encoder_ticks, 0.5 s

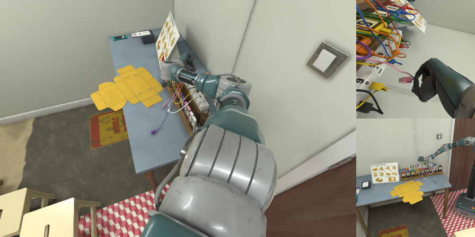R joints 4 65 -8 66 -7 -77 32, 323 -792 1064, -66 -61 -45, 63 -77 11, 0, tips 16 40 106, 19 49 107, 7 45 62, -11 43 55, -22 42 50. Torso joints 875. Base. Head -65 52. Camera 84 -75 1589, 26 -55 -79, -90 -43 0
2089,2793,1963,2803,1967,1175,2409,0,16,40,106,19,49,107,7,45,62,-11,43,55,-22,42,50,875,0,0,2048,1313,2643

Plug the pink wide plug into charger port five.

2080,2795,1961,2805,1970,1186,2415,0,19,48,102,21,42,103,7,44,63,-11,43,56,-22,42,51,876,0,0,2048,1311,2643
